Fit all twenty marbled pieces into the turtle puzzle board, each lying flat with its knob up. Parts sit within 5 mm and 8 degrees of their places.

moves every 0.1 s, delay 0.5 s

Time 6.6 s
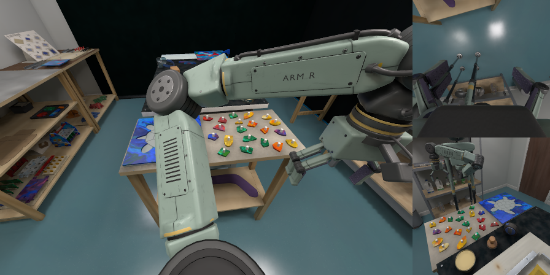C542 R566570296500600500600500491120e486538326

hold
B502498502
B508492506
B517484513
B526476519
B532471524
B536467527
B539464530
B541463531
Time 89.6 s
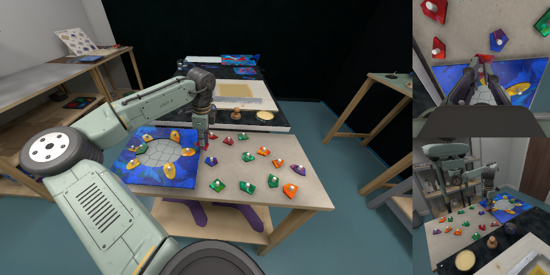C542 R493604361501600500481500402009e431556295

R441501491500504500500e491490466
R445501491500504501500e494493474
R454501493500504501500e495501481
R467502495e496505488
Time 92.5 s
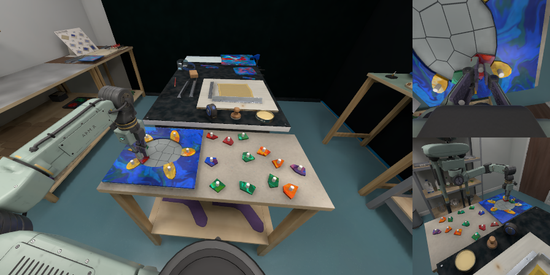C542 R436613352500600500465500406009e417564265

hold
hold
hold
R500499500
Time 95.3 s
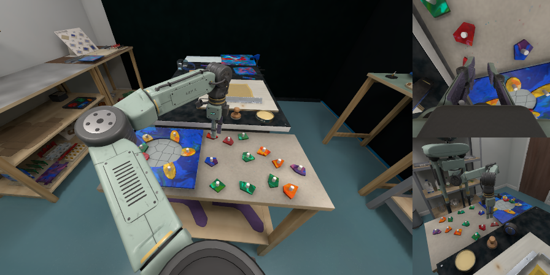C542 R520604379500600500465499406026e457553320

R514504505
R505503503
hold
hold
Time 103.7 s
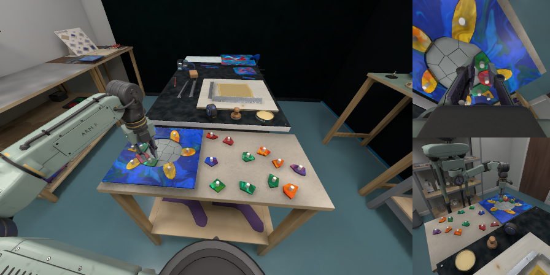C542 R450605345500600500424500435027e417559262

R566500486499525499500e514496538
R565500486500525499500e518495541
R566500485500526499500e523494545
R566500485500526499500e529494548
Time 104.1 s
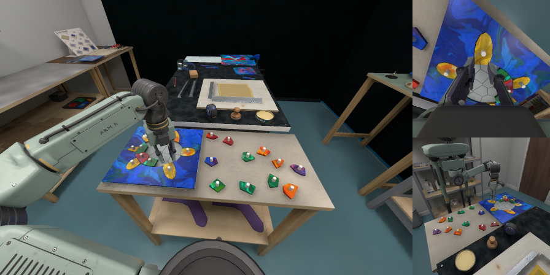C542 R477604339499600500406500466027e420557271

R566500486499525499500e535494550
R565500486499525499500e541495550
R564500487500524499500e545494547
R565500486500525499500e551494545
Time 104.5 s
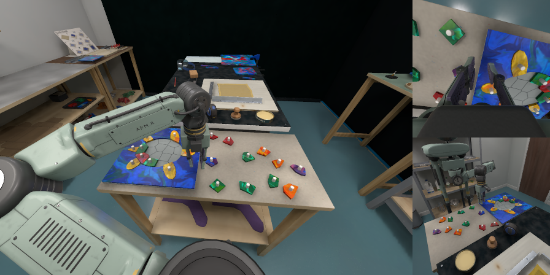C542 R501604334499600500400499498027e427555288

R564500486500524499500e556495541
R565500486500525499500e561497538
R564501487500524499500e562498532
R560502488500523499500e560501526
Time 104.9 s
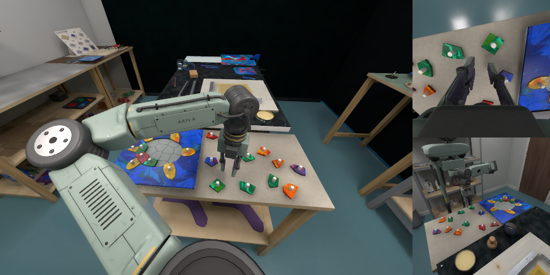C542 R530604327499600500406500535027e445551310

R548503490500519499500e549503518
R536504492500514499500e536503511
R522504496500508499500
R510503499
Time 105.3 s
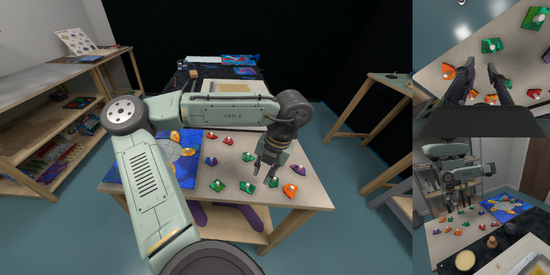C542 R557604321499600500425500566027e471549326

R503502500500501499500
hold
hold
hold
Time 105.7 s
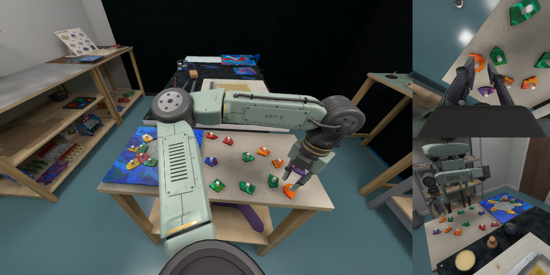C542 R576605317499600500444500583027e488550331

hold
hold
hold
R500504501
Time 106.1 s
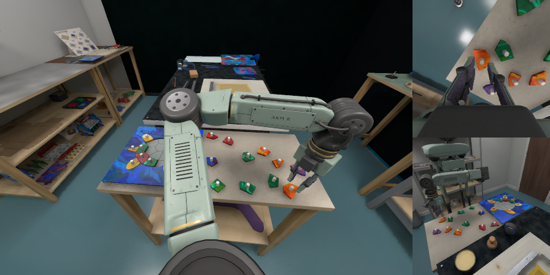C542 R577606317500600500446500584027e488551331

R499509501
R499515500
R499519500
R500517500e499506502
R501511501500500500481e500502501
R500505500
R500502500
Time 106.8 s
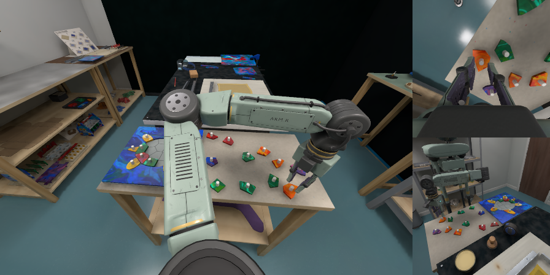C542 R577609317500600500446500584027e488553332

hold
hold
hold
hold
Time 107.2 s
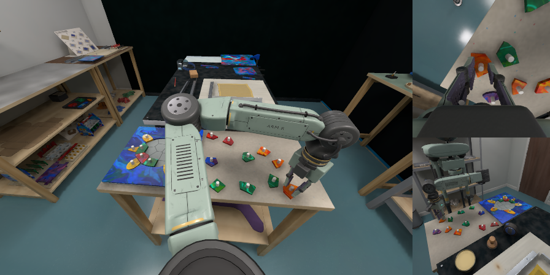C542 R577615317500600499446500584024e488555333

R500500500500500500497
hold
hold
hold
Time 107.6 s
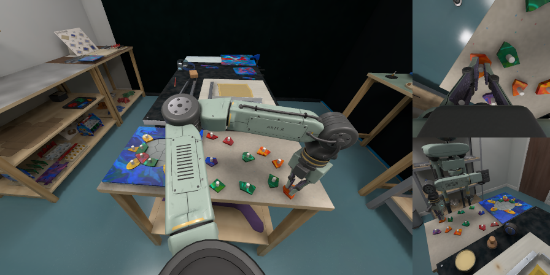C542 R577615317500600499446500584010e488555333

R500497500
R499493500
R496483501500498500500
R490475504500494500500
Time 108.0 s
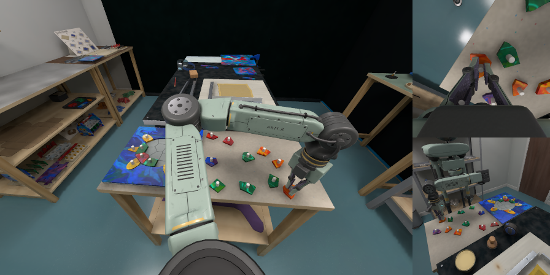C542 R577615317500600499446500584009e488555333

R476476511500485500500e474486489
R461483517500476500500e459486483
R448490522500469500500e447490477
R442495525500464500500e443495472
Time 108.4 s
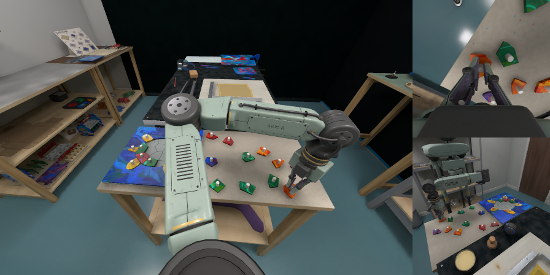C542 R576610317500600500444500583009e487554332

R440499525500463501500e445498469
R439500526500463501500e450498466
R439500526500463501500e454497463
R439500526500463501500e459497462
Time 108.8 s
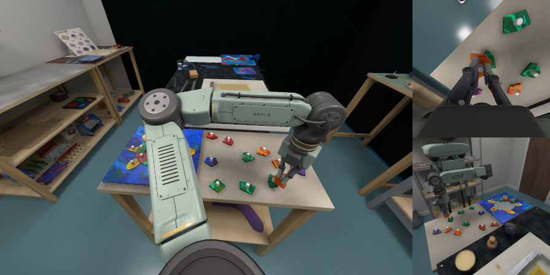C542 R561604324501600500421501562009e471549325

R440500525500464501500e465498463
R439500526500462501500e470497463
R439500526500462500500e475497465
R439500526500463500500e480497469
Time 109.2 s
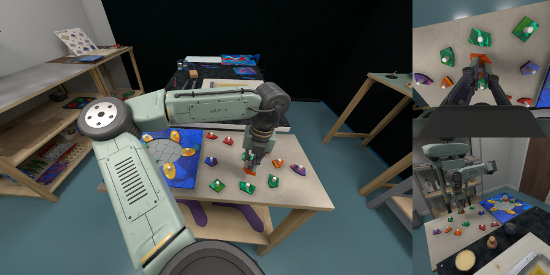C542 R535603335501600500401501510009e448548311

R440500526500464501500e485497474
R439501527500463501500e489497478
R439500527500463501500e489509485
R440500526500463501500e490514491
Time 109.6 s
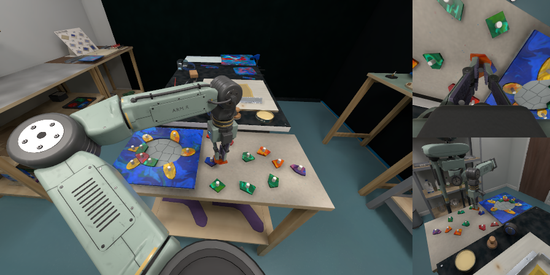C542 R509603346501600500410501457009e434547295

R440501526500463501500e493508492
R441500526501463501500e497501495
R442500525501464501500e500499499
R446501524500467501500e502500503
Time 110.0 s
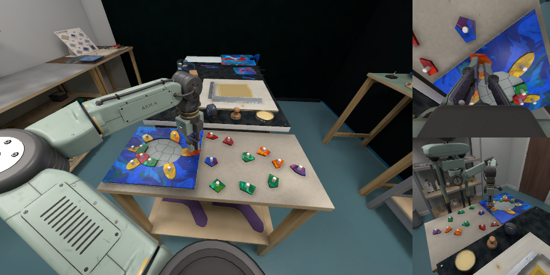C542 R483603357501600499446500416009e428548285

R457502520500473501500e503500506
R467502516501479501500
R481502509501488501500
R491502505500494501500
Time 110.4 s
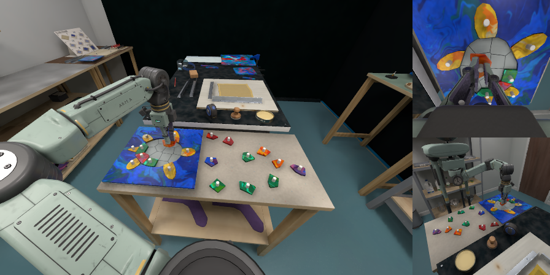C542 R457604368501600500498500400009e426550283

hold
hold
hold
hold
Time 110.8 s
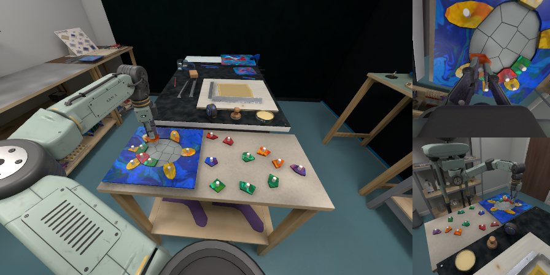C542 R442604374501600500529500404009e427551285

hold
hold
R500500500
hold
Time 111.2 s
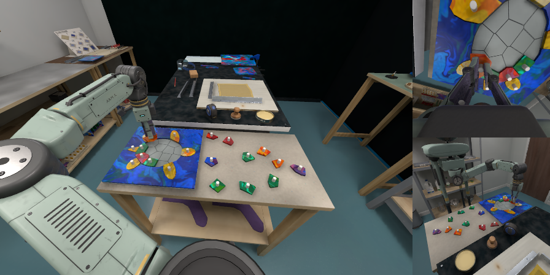C542 R442605375500600500531500405009e427551286

hold
R499504501500501500500
R499508501
R500512500
R500513500
R500512500
R500509500
R499506500e499501498
R498505501e500499499
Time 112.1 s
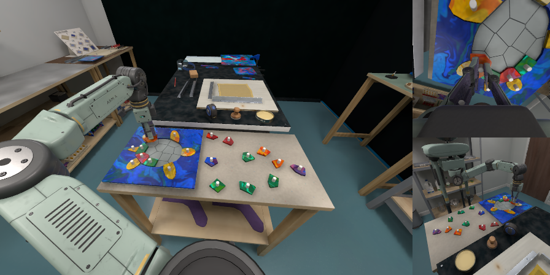C542 R442607375500600500530500405009e427553286

hold
hold
hold
R500500500500500500511
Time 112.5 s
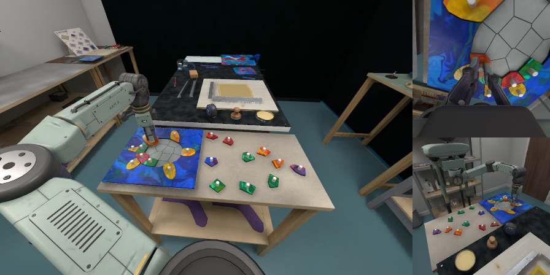C542 R441612375500600500530500405009e426555286

hold
hold
hold
hold
hold
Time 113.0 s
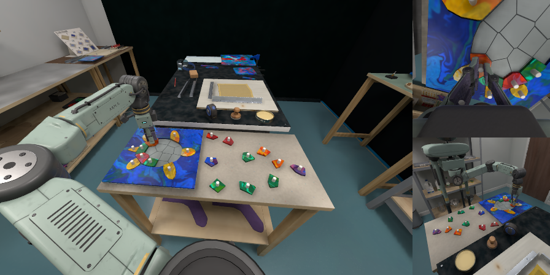C542 R441613375500600500530500405010e426555286

hold
hold
R500499500
R500497500
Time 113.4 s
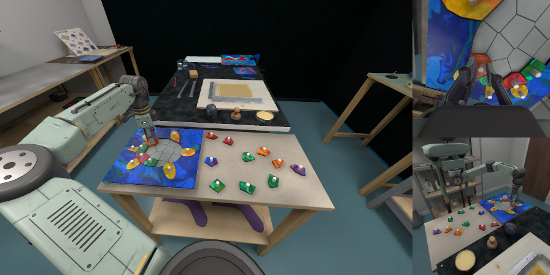C542 R441613375500600500530500405020e426555286

R500492500
R500487500
R502485499500500500506
R506487498
R516490494
R530493488e501490494
R543495484e501488493
